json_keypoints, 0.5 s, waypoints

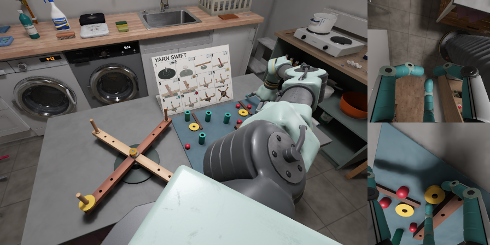R 47 -824 24, 0 1 -100, -78 62 0, 108, tips 0 -110 130, 34 19 146, -32 19 147. L 381 318 295, 0 0 -100, 3 -100 0, 22, tips 0 19 133, 17 -10 133, -16 -9 133. Base. Head -61 47. Camera 62 -71 633, 33 -59 -73, -87 -49 0
{"right": {"points": [46.8, -824.2, 144.0, 96.5, -863.4, 23.7, -3.3, -783.7, 24.3], "thumb": [0.0, -110.0, 129.7], "index": [33.6, 19.3, 146.5], "middle": [-31.9, 18.6, 147.5]}, "left": {"points": [381.6, 317.6, 415.3, 381.9, 296.5, 295.3, 380.7, 338.7, 295.3], "thumb": [0.0, 18.9, 132.8], "index": [17.0, -9.6, 132.8], "middle": [-16.4, -9.5, 132.9]}, "base": [0.0, 0.0, 0.000], "head": [-1.057, 0.820]}

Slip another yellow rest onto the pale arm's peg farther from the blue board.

{"right": {"points": [46.7, -824.5, 143.3, 88.3, -857.4, 23.1, 4.6, -790.5, 23.6], "thumb": [0.0, -110.3, 129.9], "index": [31.2, 17.7, 147.9], "middle": [-21.4, 12.2, 144.5]}, "left": {"points": [381.7, 317.4, 415.3, 381.9, 296.2, 295.3, 380.8, 338.6, 295.3], "thumb": [0.0, 19.4, 133.1], "index": [16.9, -9.5, 132.7], "middle": [-16.3, -10.1, 133.2]}, "base": [0.1, 0.1, 0.000]}
